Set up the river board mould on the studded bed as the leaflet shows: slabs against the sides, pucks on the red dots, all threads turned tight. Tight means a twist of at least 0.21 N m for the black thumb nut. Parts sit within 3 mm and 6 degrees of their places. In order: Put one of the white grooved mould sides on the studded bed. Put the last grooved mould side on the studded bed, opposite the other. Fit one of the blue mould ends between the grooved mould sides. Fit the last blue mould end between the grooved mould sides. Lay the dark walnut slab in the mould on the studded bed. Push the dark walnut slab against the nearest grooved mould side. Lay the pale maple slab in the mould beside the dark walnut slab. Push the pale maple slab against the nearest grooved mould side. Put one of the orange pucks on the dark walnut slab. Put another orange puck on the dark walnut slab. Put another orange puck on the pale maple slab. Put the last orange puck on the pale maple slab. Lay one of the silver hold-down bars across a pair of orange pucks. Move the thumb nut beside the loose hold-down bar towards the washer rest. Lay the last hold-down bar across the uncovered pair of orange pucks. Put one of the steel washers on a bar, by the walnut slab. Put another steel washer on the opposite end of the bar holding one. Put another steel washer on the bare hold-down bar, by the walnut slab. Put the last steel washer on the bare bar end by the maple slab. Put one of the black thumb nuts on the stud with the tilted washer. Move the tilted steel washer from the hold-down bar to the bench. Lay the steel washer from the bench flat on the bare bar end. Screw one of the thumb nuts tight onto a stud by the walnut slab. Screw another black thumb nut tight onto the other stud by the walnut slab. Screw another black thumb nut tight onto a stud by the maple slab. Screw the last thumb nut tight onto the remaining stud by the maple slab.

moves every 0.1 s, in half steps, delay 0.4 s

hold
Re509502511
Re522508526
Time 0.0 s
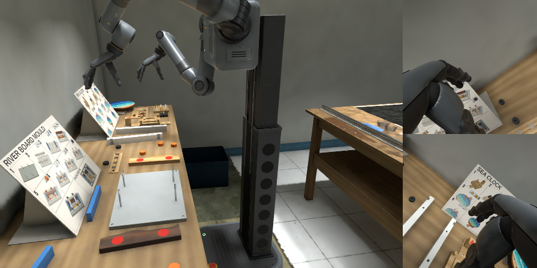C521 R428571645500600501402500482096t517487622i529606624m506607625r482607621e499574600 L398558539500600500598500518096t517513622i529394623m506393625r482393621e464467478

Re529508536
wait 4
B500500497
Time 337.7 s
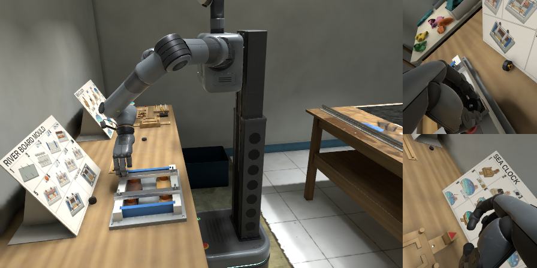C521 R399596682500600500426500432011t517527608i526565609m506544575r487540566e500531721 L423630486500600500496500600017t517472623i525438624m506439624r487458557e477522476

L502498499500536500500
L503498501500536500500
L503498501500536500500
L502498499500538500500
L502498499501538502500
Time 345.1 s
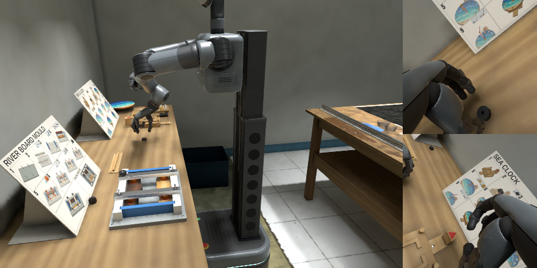C521 R399596682500600500426500432011t517527608i526565609m506544575r487540566e500531721 L418634610499600500599501515044t517484623i526423625m506423624r487460566e442540537

L499540498
L500524500
hold
hold
hold
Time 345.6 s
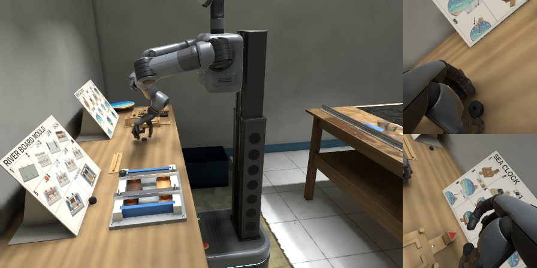C521 R399596682500600500426500432011t517527608i526565609m506544575r487540566e500531721 L417645610500600500599500515044t517484623i526423625m506423624r487460566e443546539

Lt500495500i500505500m500504500
hold
Li500505500m500504500
Lt500496500i500505500m500504500
Li500505500m500504500
Lt500497500i500505500m500504500
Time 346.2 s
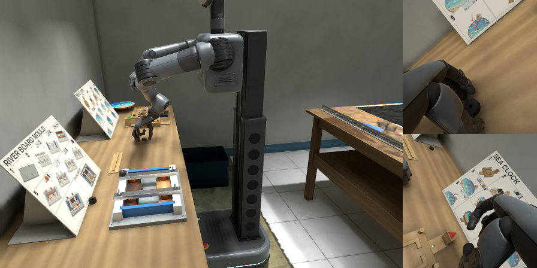C521 R399596682500600500426500432011t517527608i526565609m506544575r487540566e500531721 L417646610500600500599500515037t517480623i526426625m506426624r487460566e443547540

Lt500497500i500505500m500504500
Lt500497500i500505500m500504500
Lt500497500i500505500m500504500
Lt500496500i500505500m500504500
Lt500501500i500500499m500504500
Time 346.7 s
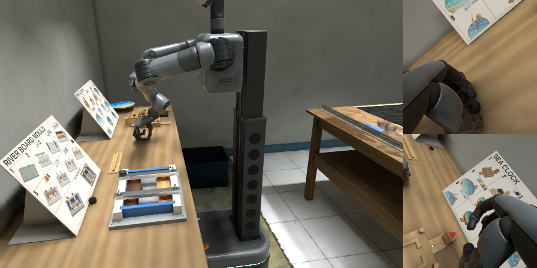C521 R399596682500600500426500432011t517527608i526565609m506544575r487540566e500531721 L417646610500600500599500515026t517476623i525434625m506432624r487460566e443547540

Lt500497499i500502499m500500499
Lt501492498i500504499m500501499r500500498
Lr500500497
L502484499m500503499r500500497
L502456499i500505499r500500497
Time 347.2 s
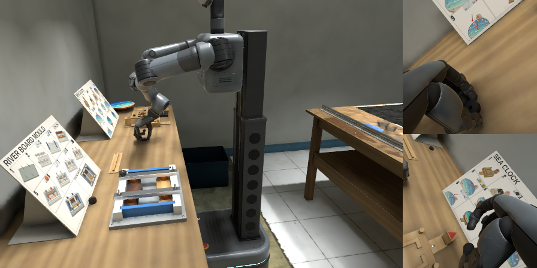C521 R399596682500600500426500432011t517527608i526565609m506544575r487540566e500531721 L417646610500600500599500515022t517475624i525437624m506436624r487460566e443547540

L499424496t500493499r500500497e492458477
L501398490t500492499m500504499r500500497e491442465
L501394466500490500500r500500497
L504410430499472498500t501490498i500505498
L506438400499458498500i500506498r500499498
